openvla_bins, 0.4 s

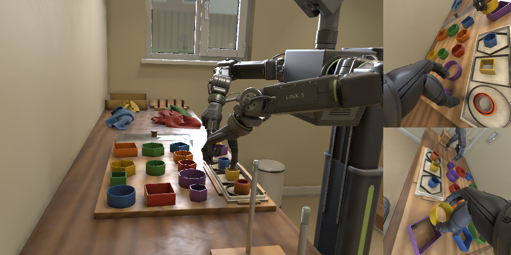R 83 28 1176, -3 97 24, -35 21 -91, 46, tips 13 9 105, 20 68 105, 5 68 105, -8 34 48, -18 35 43. L 78 95 864, -3 97 24, 83 16 -53, 56, tips 12 -5 104, 20 -74 105, 6 -73 105, -8 -34 54, -18 -32 49. Base. Camera 388, 4 -97 -22

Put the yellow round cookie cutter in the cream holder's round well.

142 144 53 128 128 128 98 128 128 128 128 128 128 128 128 128 128 129 127 128 128 128 76 123 129 130 71 114 177 128 128 128 128 128 128 128 128 128 128 128 129 128 128 129 128 128 128
